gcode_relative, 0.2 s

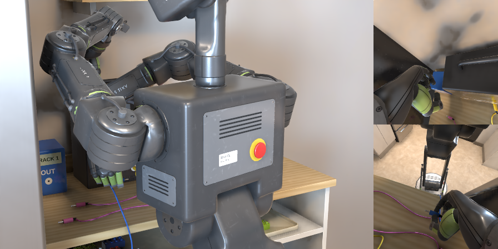R 402 -17 88, 24 -41 -88, -88 28 -38, 1, tips 18 34 107, 19 54 109, 7 45 63, -10 43 56, -22 42 51. L 605 -52 317, 0 -4 -100, -93 -38 1, 11, tips 17 -28 106, 18 -66 108, 6 -44 75, -10 -40 66, -21 -39 60. Base. Camera -813 782 627, 73 -63 -25, -65 -76 0

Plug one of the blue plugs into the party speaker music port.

T1 G91 G1 X0.0 Y0.0 Z0.0 A0.0 B0.0 C0.0 S0.2
T2 G91 G1 X0.0 Y0.0 Z0.0 A0.0 B0.0 C0.0 S11.3
